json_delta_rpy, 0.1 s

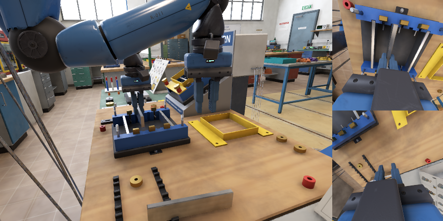R 313 -413 174, 0 0 -100, 64 -77 0, 22. L 344 -144 106, 0 0 -100, 81 -59 0, 10. Base. Camera -64 -588 313, 74 58 -34, 60 -80 -4

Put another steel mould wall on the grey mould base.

{"left": {"position": {"x": -0.3, "y": -0.2, "z": -1.2}, "rotation": {"roll": 0.1, "pitch": 0.0, "yaw": 0.2}, "grip": 0.00}}
